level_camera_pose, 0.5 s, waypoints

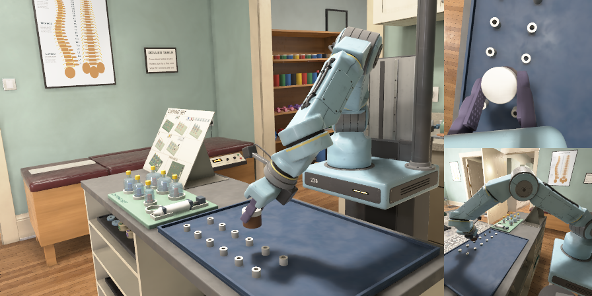R 59 273 723, -47 82 33, 58 0 82, 39. Base. Camera 373, -1 18 98, 100 6 0
R515568431453582533558500582039 B500500500

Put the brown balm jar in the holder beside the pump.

R479568468453582533558500582034
